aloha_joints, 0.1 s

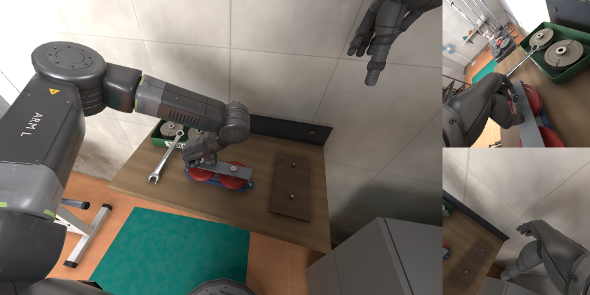R joints 116 36 -74 99 -99 100 -120, 472 -159 1264, 0 0 -100, 100 0 0, 96, tips 15 -12 123, 21 106 124, 4 106 125, -13 107 122, -28 104 102. L joints 102 24 -115 103 86 -102 166, 425 160 942, 0 0 -100, 0 -100 0, 15, tips 17 -26 106, 17 -68 108, 6 -43 74, -10 -40 66, -21 -39 60. Torso joints 322. Base. Head 14 46. Camera 81 -2 1415, 66 18 -73, 24 -97 -2
[1.775, 0.417, -2.014, 1.796, 1.506, -1.789, 2.905, 0.16, 0.017, -0.026, 0.106, 0.017, -0.068, 0.108, 0.006, -0.043, 0.074, -0.010, -0.040, 0.066, -0.021, -0.039, 0.060, 2.025, 0.635, -1.293, 1.729, -1.728, 1.753, -2.095, 1.00, 0.015, -0.012, 0.123, 0.021, 0.106, 0.124, 0.004, 0.106, 0.125, -0.013, 0.107, 0.122, -0.028, 0.104, 0.102, 0.322, 0.000, 0.000, 0.000, 0.245, 0.802]

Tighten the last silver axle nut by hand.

[1.775, 0.415, -2.014, 1.795, 1.506, -1.788, 2.903, 0.09, 0.018, -0.031, 0.106, 0.017, -0.063, 0.108, 0.006, -0.043, 0.074, -0.010, -0.040, 0.066, -0.021, -0.039, 0.059, 2.024, 0.637, -1.293, 1.729, -1.728, 1.752, -2.096, 1.00, 0.015, -0.012, 0.123, 0.021, 0.106, 0.124, 0.004, 0.106, 0.125, -0.013, 0.107, 0.122, -0.028, 0.104, 0.102, 0.322, 0.000, 0.000, 0.000, 0.244, 0.801]
